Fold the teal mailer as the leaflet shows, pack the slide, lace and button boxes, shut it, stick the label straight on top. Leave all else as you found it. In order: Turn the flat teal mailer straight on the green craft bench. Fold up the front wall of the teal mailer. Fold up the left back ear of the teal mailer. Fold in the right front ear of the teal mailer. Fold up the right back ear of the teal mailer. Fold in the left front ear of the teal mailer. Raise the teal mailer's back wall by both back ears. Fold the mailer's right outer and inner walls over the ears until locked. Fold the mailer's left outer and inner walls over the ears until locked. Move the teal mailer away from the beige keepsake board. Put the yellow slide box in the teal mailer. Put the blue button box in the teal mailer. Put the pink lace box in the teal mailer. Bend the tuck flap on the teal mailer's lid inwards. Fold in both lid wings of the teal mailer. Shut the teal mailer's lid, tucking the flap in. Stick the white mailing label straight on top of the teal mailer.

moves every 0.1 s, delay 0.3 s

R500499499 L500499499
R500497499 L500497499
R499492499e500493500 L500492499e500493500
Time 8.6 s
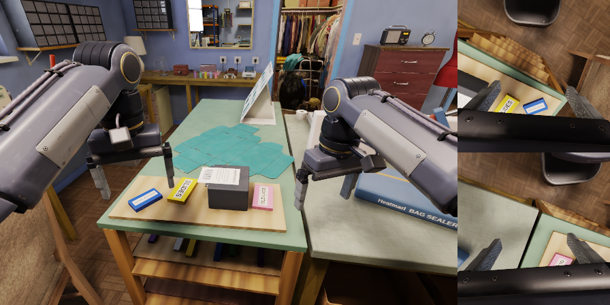C530 R553586345500600500405500470110e572543271 L457572337500600500405500470110e439545268 E483530

R499486499e500485500 L499486498e499485499
R500479499e500479500 L499479498e500479500
R500474498e500478501 L500474499e501479502
R499472499e500478501 L500472499e502479503
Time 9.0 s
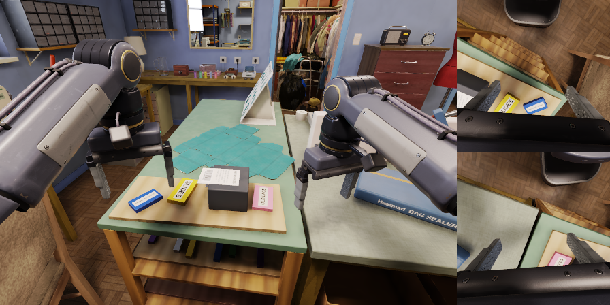C530 R553586345499600500405499470110e572544271 L457572337500600500405500470110e440546268 E483530

R499476499e500479501 L499476499e501479501
R500476499e500478501 L499477499e501479501
R500477499e500478500 L500478499e500479501
R500478499e499479500 L500478499e500479500
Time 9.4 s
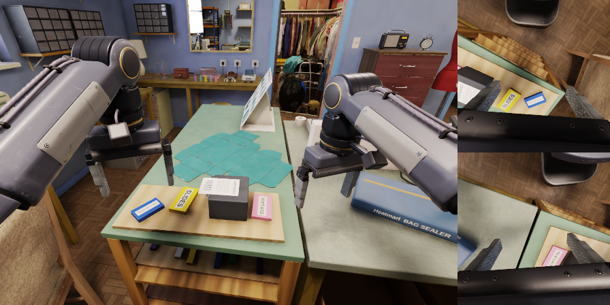C530 R553584345499600500405499470110e572544271 L457571337500600500405500470110e440547268 E483530

R499480499e500479500 L500480499e500479500
R500479499e500479500 L500479498e500479500
R499478498e500479500 L500478498e499479500
R500479498e500479500 L499479499e500479500
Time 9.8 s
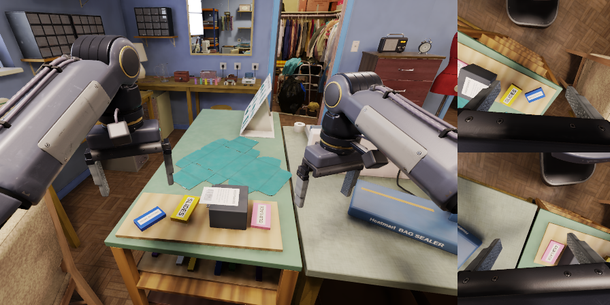C530 R553584345500600500405499470110e572544271 L457571337500600500405500470110e440547269 E483530

R499478499e500478500 L499479499e500478500
R499481499e500478500 L500482499e498477498
R500488499e500482499 L500487498e497481497
L499494498
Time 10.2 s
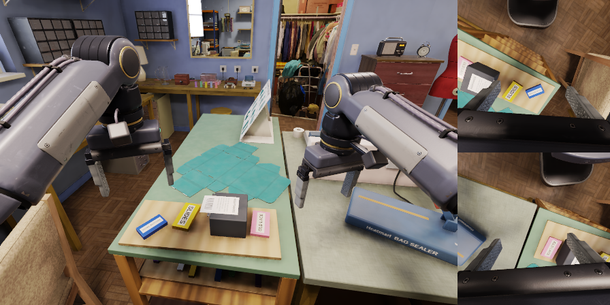C530 R553584345500600500405499470110e572544271 L457571337500600500405500470110e440547269 E483530

hold
hold
hold
R498499498500499500494 L499501497500500500486
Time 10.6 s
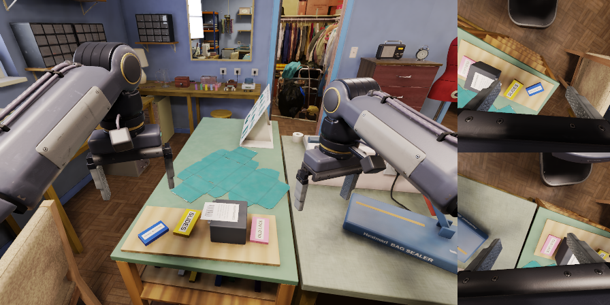C530 R553586345500600500405499470110e572543271 L457573337500600500405500470110e439545268 E483530

R490504494500492500500 L497516486
R482510490500485500487 L493533473500500500472
R478512487501481500500 L491541465
R478512487501481500492 L491542465501500500460
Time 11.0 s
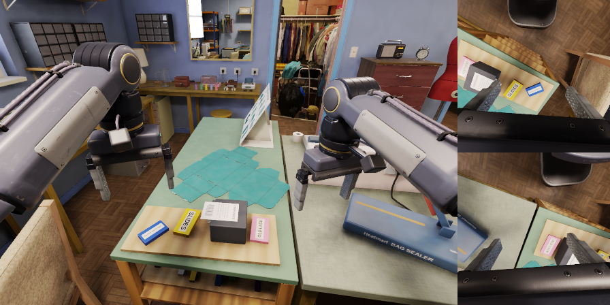C530 R552586345499600500405499468110e572543271 L457574336500600500405500470110e439545267 E483530

R479512488500481500500 L492542466501500500474
R479513489500481500494 L492542466500500500474
R479513488500480500500 L492543465
R478513488500480500494 L492543465500500500486
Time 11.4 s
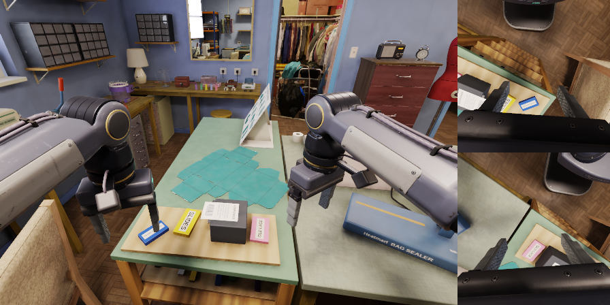C530 R544592340500600500417500444091e573543269 L454591323500600501405500470073e430541251 E483530

R478512488500481500500 L492542465
R479513488500481500493 L492539468
R479513488500481500500 L495524480
R479513489500481500494 L499508492
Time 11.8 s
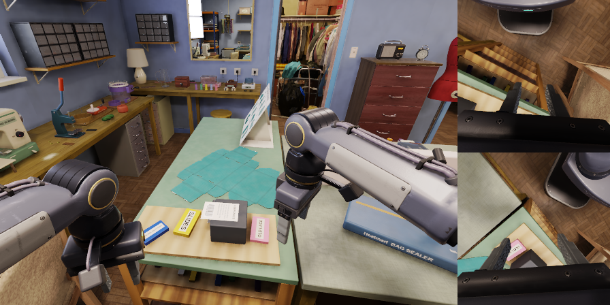C530 R535598336500600500437500422079e573543268 L450610309500600501405500470040e424541237 E483530

R479513489500481500500
R480513489500481500493
R479513488500480500500 L500499499
R479513488500481501494
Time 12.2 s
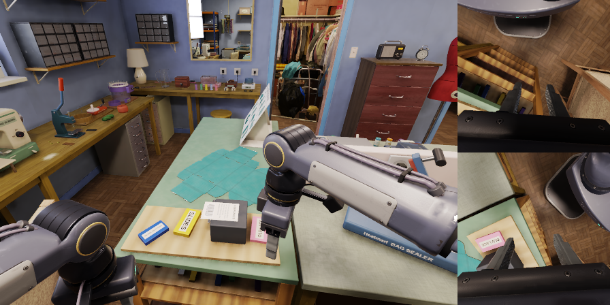C530 R526604331500600500461500408066e573543269 L449618302500600501405500470040e422542230 E483530

R479513488500481501500
R479513489500481500494
R478513489500481500500
R478513488500480500493
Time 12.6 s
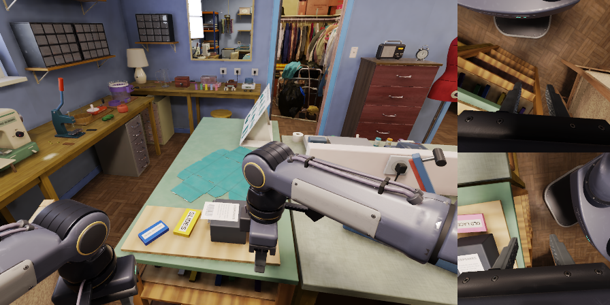C530 R517610326500600500488500401053e572543271 L449618302500600501405500470040e422542231 E483530

R479513488500480500500
R481512489500482500500
R488507493500489501500
hold
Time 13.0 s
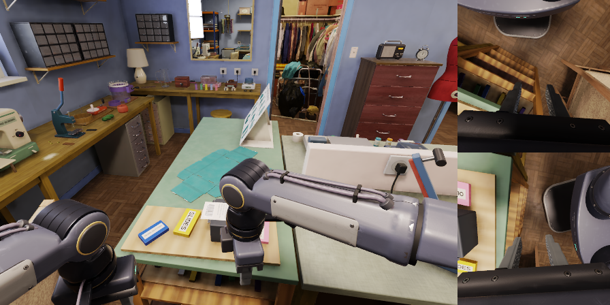C530 R508615322501600500518500402040e570543276 L449618302500600501405500470040e422542230 E483530

hold
R501500499
hold
hold
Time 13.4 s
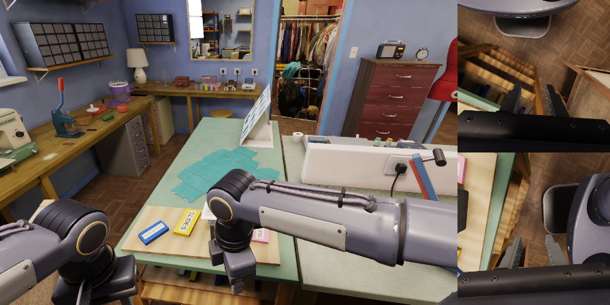C530 R503618320500600500531500405040e568542278 L449618302500600501405500470040e422542230 E483530

hold
hold
R500499498
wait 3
E491502
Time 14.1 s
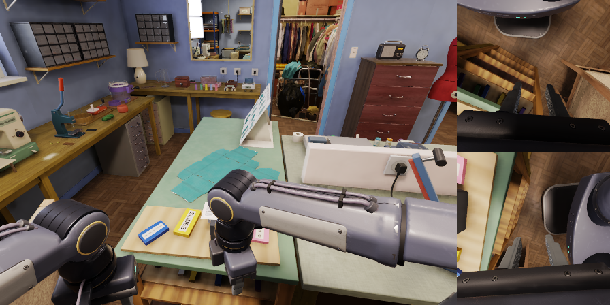C530 R504618320500600500530500405040e568542278 L449618302500600501405500470040e422542230 E483530

E468506
E436513
E410518
E402520
E416517
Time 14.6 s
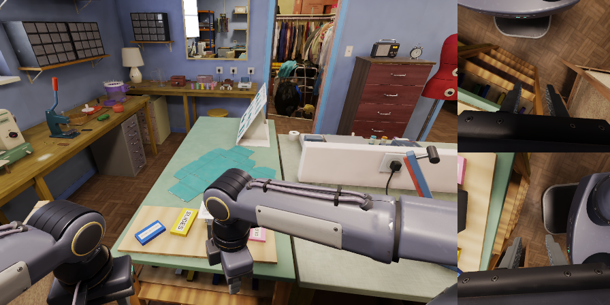C530 R502618319500600500532500405040e567542279 L448618301500600501405500468040e422542229 E482530

E446511
R501499500
hold
L501499499
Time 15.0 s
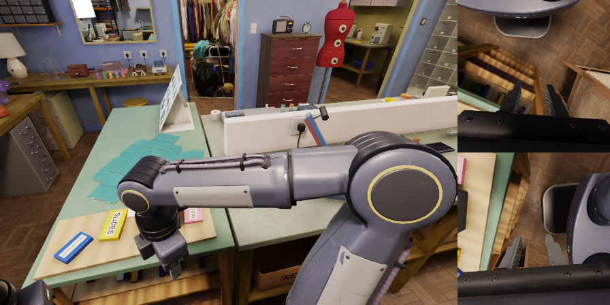C535 R467616313500600500566500425040e542541300 L424616275499600500425500434040e428540199 E460534

hold
hold
hold
hold
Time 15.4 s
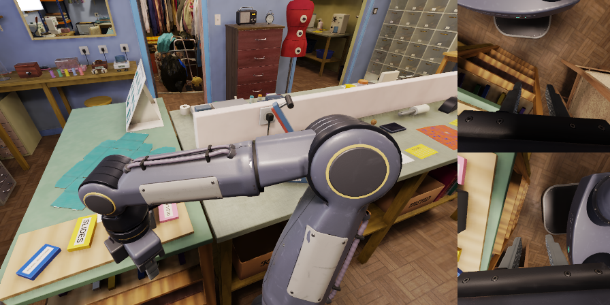C536 R459616309500600500573500431040e535540304 L420616268499600500431500427040e431540192 E454536

B500499495
B499497487
B498495477
B498493468
B498492460
B497490452
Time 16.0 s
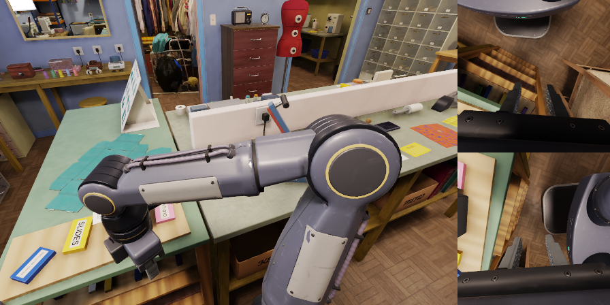C536 R459616309500600500573500431040e535540304 L420616268500600500431500427040e431540191 E454536

B496488445
B495487438
B495486432
B495484426
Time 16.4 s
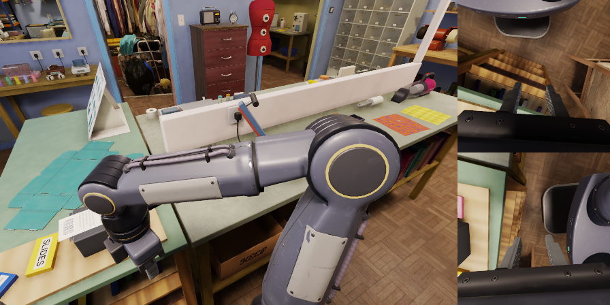C536 R459616309500600500573500431040e534540304 L420616268500600500431500427040e431540190 E454536

B495483422
B494483418
B493483416
B493482416
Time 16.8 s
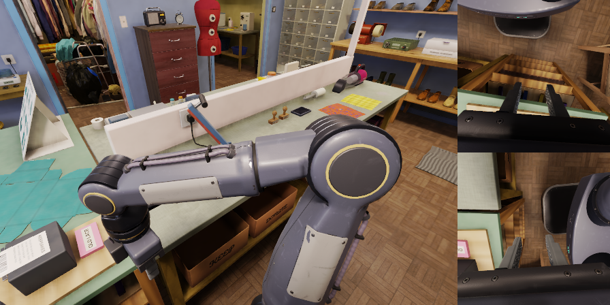C536 R459616309500600500573500431040e536540304 L420616268499600500431500427040e431540192 E454536

B494482417
B494483418
B494483420
B494484423
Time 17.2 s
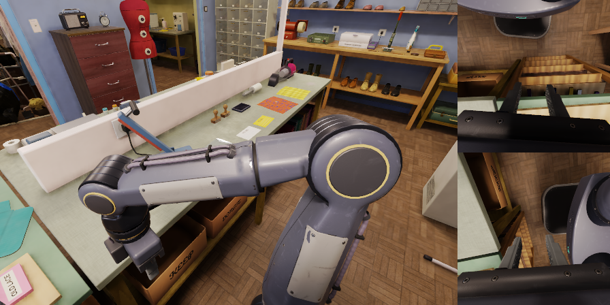C536 R459616309500600500573500431040e532540305 L420616268499600500431500427040e431540189 E454536

B495485426
B495486430
B496486436
B496488445
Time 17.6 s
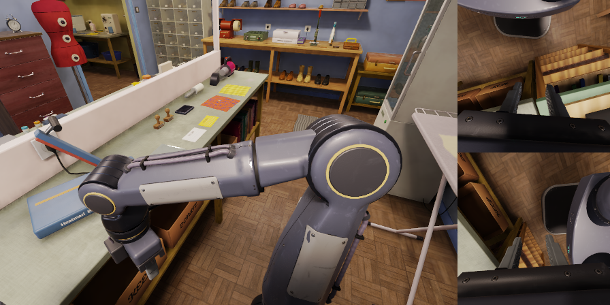C536 R459616309500600500573500431040e533540304 L420616267499600500431500427040e431540189 E454536

B497489450
B497491458
B498493467
B498495475
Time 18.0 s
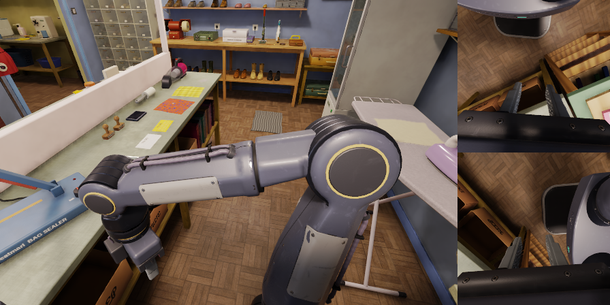C536 R459616309500600500573500431040e534540304 L420616267499600500431500427040e431540190 E454536

B499497485
B500499493
B505498493
B512496486
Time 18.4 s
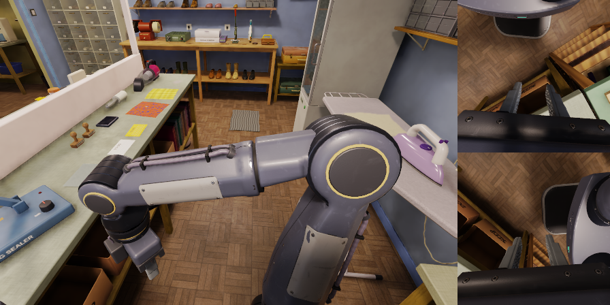C536 R459616309500600500573500431040e535540304 L420616268499600500431500427040e431540191 E454536

B521493475
B530489463
B538486453
B546483444
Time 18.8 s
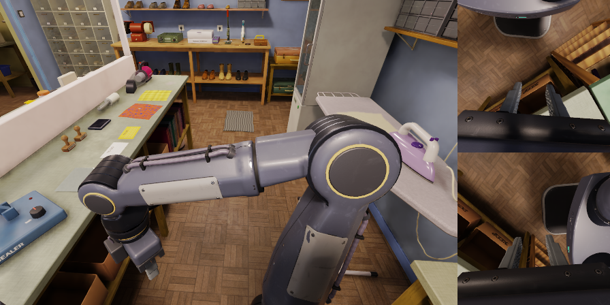C536 R459616309500600500573500431040e535540304 L420616268499600501431500427040e431540191 E454536

B552481437
B556478430
B560476424
B563475422
